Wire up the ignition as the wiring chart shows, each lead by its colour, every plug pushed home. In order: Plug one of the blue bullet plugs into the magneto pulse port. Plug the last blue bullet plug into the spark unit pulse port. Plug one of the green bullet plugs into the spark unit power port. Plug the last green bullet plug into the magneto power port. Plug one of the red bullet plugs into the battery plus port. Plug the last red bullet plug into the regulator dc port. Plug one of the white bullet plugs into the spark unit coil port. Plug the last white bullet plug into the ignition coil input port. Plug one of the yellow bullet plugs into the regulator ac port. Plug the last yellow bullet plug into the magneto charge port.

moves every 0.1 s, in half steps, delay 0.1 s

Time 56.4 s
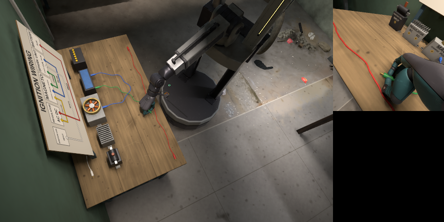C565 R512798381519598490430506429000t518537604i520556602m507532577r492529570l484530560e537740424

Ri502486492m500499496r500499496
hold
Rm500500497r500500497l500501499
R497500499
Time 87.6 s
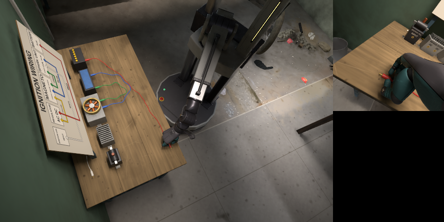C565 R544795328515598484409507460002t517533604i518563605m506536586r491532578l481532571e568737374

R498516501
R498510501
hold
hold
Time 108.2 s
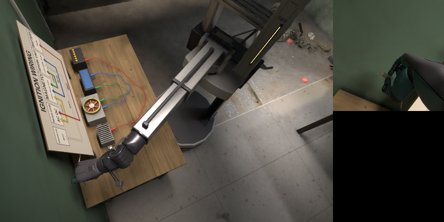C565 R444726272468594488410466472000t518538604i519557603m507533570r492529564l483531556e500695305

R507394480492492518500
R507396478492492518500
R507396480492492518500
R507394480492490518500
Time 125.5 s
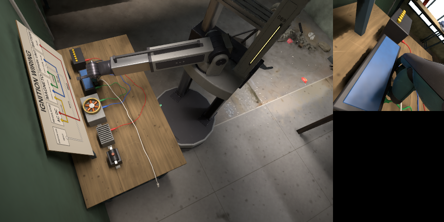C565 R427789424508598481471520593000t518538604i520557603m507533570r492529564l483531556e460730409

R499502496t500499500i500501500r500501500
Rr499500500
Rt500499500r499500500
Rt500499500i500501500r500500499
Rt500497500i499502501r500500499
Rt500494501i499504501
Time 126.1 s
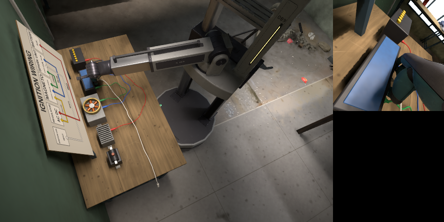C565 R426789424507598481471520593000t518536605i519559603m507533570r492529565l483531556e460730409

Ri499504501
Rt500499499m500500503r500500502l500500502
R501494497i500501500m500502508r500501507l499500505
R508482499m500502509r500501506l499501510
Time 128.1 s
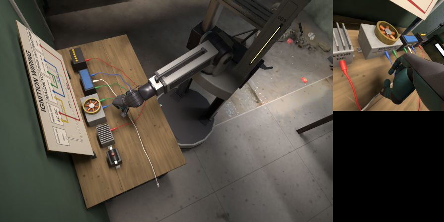C565 R472779371509599491415512552003t518532604i519563605m506536587r492532578l482532570e514722374

R552504395499466503500
R557504397496468501500
R560504400496468501500
R564504403497466503500
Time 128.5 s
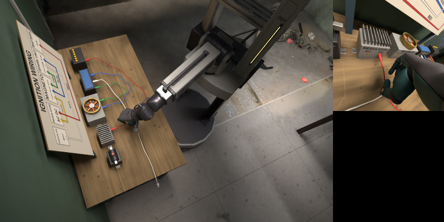C565 R482779350508599493405510530003t518532604i519563605m506536587r492532578l482532570e524723361

R567504406497466503500
R569504407496466501500
R566504404496466501500
R563504401496466501500
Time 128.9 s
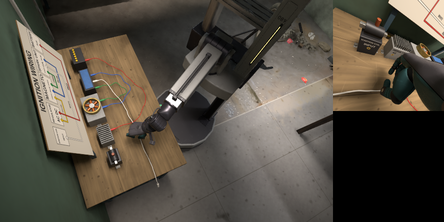C565 R497779331507600494401508507003t518532604i519563605m506536587r492532578l482532570e536724351

R558504401496466501500
R558506399496466501500
R557518401496466501500
R554534407496466501500
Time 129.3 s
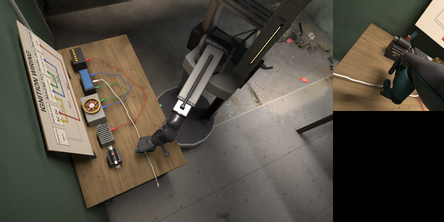C565 R509779311507600495402506482003t518532604i519563605m506536587r492532578l482532570e546725340

R547548420496470501500
R538554436496476501500
R529548453496484500500
R519538467497494499500
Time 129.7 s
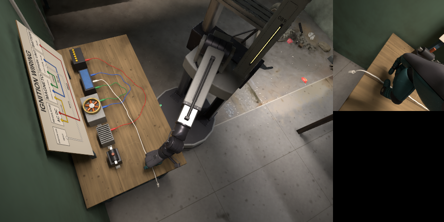C565 R520787295506600494408503462003t518532604i519563605m506536587r492532578l482532570e552732330

R510522481
hold
hold
hold
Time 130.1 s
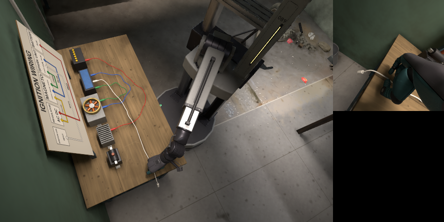C565 R523791291506600494409503459003t518532604i519563605m506536587r492532578l482532570e553736328

hold
hold
R499506498
hold
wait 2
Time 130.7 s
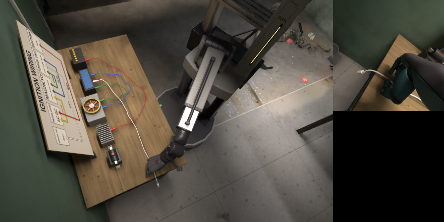C565 R522792291507600493409503459003t518532604i519563605m506536587r492532578l482532570e553736328

R494516496
R489526494
R491530493
R496524495
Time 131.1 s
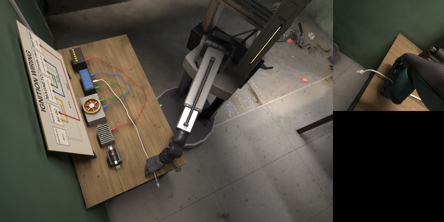C565 R521794290507600493409503459003t518532604i519563605m506536587r492532578l482532570e552738327

R499518498
R501512497
R501508497
hold
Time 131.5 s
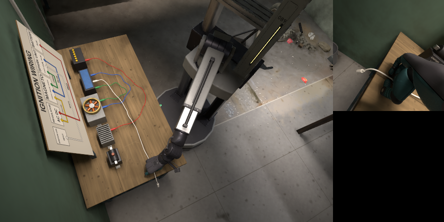C565 R521797290507600493409503459003t518532604i519563605m506536587r492532578l482532570e551741327

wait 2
Rt500503500i500497499
Rt499505500i500495499
hold
Rt500503500i501496499
Ri500496499
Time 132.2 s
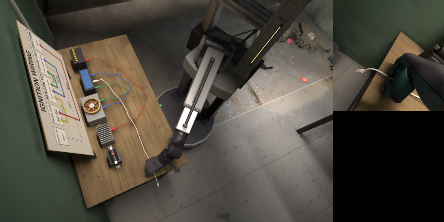C565 R521797290507600493409503459000t517536604i519559604m506536587r492532578l482532570e551741327

Rt500502500i500496499
Rt500502500i501496499
Rt500503500i501496499
Rt500503500i501496499
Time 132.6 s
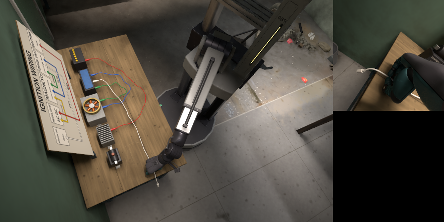C565 R521797290507600493409503459000t517538604i519556603m506536587r492532578l482532570e551741327

Rt500503500i500496499
Rt500503499i500495498
Rt500504499
Rt501502497
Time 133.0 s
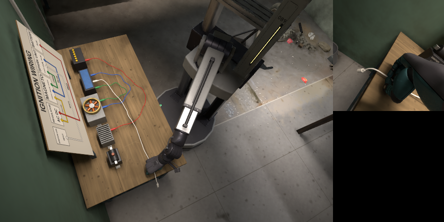C565 R521797290507600493409503459000t517540605i519554604m506536587r492532578l482532570e551741327

Rt502510493i503490492m500499496r500499496l501499497
Rt503516488i504485487m500498496
Rt503518487i504484486m500498496r500499496l502499496
Rm500498496r500499496l502500496
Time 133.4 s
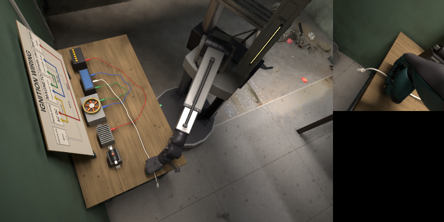C565 R521797290507600493409503459000t518540604i520552603m506535584r492531576l482532568e551741327

Rm500498496r500499496l502500496
Rm500499496r500499496l501499496
Rm500499496r500499496l501499496
Rm500499496r500499496l500499496
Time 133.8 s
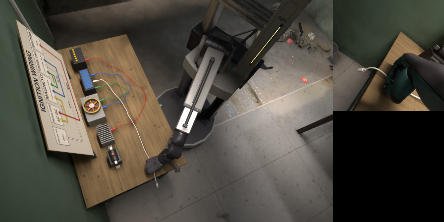C565 R521797290507600493409503459000t518540604i520552602m506533579r492530572l483531563e551741327

Rm500499496r500499496
Rm501499496r500499496l500500498
Rm501500496r500500496l501501498
Rm500500497r500500496
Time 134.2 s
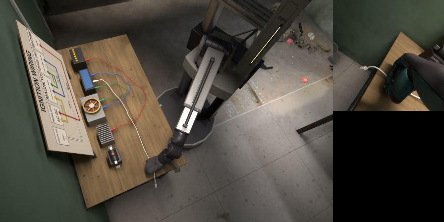C565 R521797290507600493409503459000t518540604i520552602m507532575r492529568l483530559e551741327

Rm500500497
Rm500500498r500500497
hold
hold
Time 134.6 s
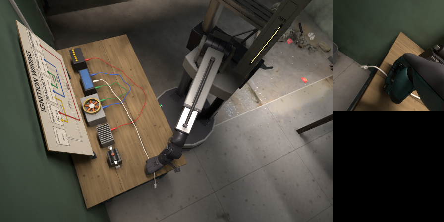C565 R521797290507600493409503459000t518540604i520552602m507532571r492529565l484531557e551741327

Rl500500501
Rt503518487
hold
hold
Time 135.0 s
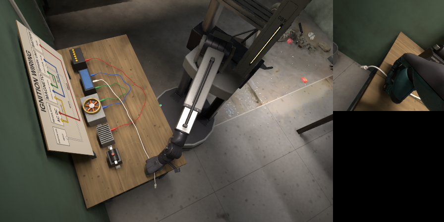C565 R521797290507600493409503459000t518540604i520552602m507532570r492529564l483531556e551741327

Rt502516488i503487488m500500501r499500500
Rt501509494i501495495m500500503r499500503l500501504
Rt500497499i499506501m499502511r499501509l500501510
Rt499493501i498511503m499502513r500501507l500500509
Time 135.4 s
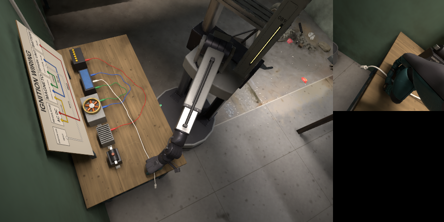C565 R521797290507600493409503459000t518540604i520552602m507532571r492529564l483531557e551741327

Rt499492502i497511503m499503511r500501504l500500506
Rt499494502i497507502m500503507r500501503
Rt500498500i499502500m500501503r500501503l500501502
Rm500501502r500501503l500501502
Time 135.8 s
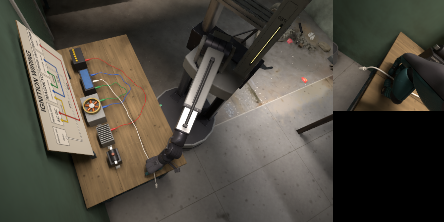C565 R521797290507600493409503459002t517533605i518563605m506535585r492530574l482531566e551741327

Ri500499500r500501503l500501502
Rl500501504
hold
hold
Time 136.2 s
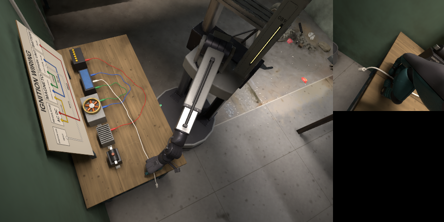C565 R521797290507600493409503459002t518533604i518563605m506536587r492531578l482532569e551741327

R500506500
R497510503499500503500
R496510506
hold
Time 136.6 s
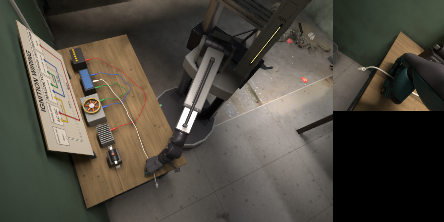C565 R520798291506600493409503459002t518533604i518563605m506536587r492531578l482532570e551742327

hold
hold
R501506497t500503500i500497500
Rt500505500i501495499
hold
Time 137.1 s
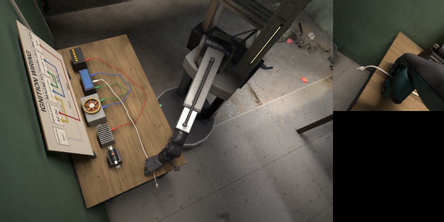C565 R520798291505600493409502459001t518533604i518562605m506536587r492531578l482532570e551742328

Ri501495499
Rt500502500i501496499
Rt500502500i500496499
Rt500503500i500496499
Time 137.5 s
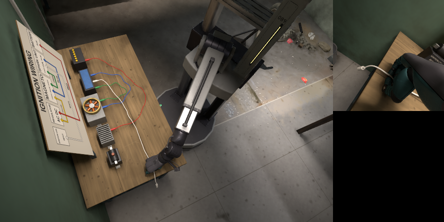C565 R520798291505600493409502459000t518538604i520556603m506536587r492531578l482532570e552742328

Rt500503500i500496499
Rt500503500i501496499
Rt500503500
hold
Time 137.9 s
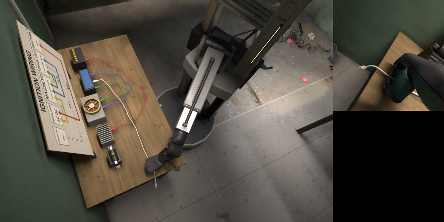C565 R520798291505600493409502459000t517540605i520553603m506536587r492531578l482532570e552742328

Rt500503499i500497498
Rt500504499
hold
Rt501500498m500500499
R499494498t501503497i501495497m500499497r500499497l501499498
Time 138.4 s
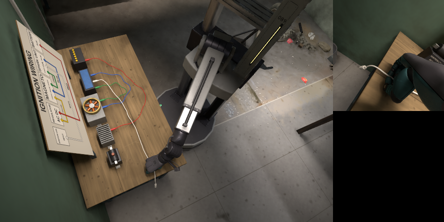C565 R520798291505600493409502459000t517540605i520553603m506536587r492531578l482532570e552742328

R500474500500502500500t501506496i502493495m500498496r500499496l501499496
R499456503501506502500m500498496r500499496l502499496
R500446504501508502500m500498496r500499496l502499496
R498440505502508499500m500498496r500499496l501499496
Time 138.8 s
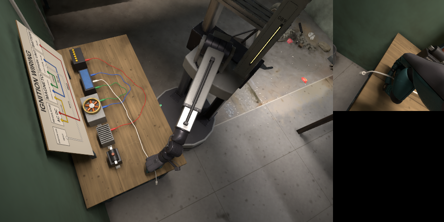C565 R520793292505600493408502461000t518540604i520551602m506534583r492530575l483531567e552738329

R497440508502508499500m500499496r500499496l501499496
R494442513503512501500m500499496r500499496l501499496
R494444517503514501500m500499496r500499496l501500497
R492450524504518500500m500499496r500499496l500500498
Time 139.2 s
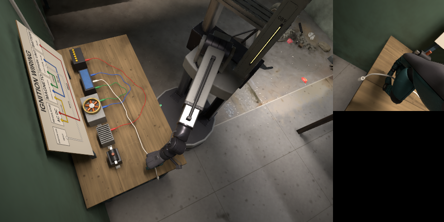C565 R519779294504600493405502467000t518540604i520551602m507533578r492529571l484530562e553726329

R489458534505524502500m500499496r500499496l500500498
R487470544505530502500m500500496r500499496l500501498
R486486553507534502500
R484498553506534500500m500500497r500500497l500501499
